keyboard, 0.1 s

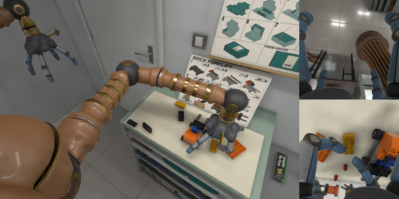R 256 681 359, 0 100 0, -35 0 94, 29, tips 0 -24 163, 146 0 157, 0 24 163, -146 0 158. L -550 413 689, 0 100 0, 96 0 29, 195, tips 0 110 179, 110 0 179, 0 -110 179, -110 0 179. Base. Camera 748, -6 71 70, 100 9 0

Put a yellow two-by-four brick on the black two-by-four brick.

R> f6 s1
